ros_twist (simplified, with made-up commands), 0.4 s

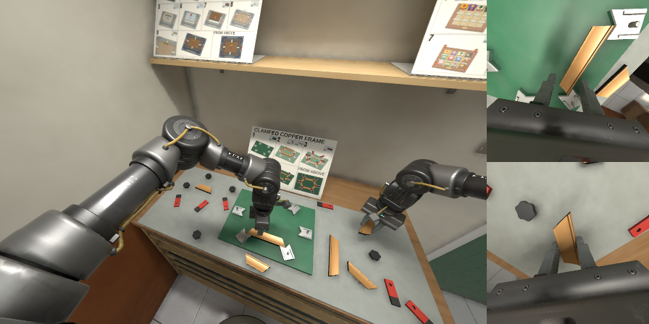R 508 -454 75, 1 0 -100, 67 74 0, 30. L 462 -26 77, 0 0 -100, -100 -1 0, 43. Base. Camera 133 7 689, 76 8 -65, 10 -99 0

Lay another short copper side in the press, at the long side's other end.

right_twist: {linear: {x: -0.035, y: 0.184, z: 0.005}, angular: {x: 0.01, y: 0.00, z: 1.90}}
right_gripper: {position: 0.000}
left_twist: {linear: {x: 0.152, y: 0.211, z: 0.001}, angular: {x: 0.00, y: 0.01, z: 2.01}}
left_gripper: {position: 0.043}
cmd_vel: {linear: {x: 0.000, y: 0.000}, angular: {z: 0.000}}
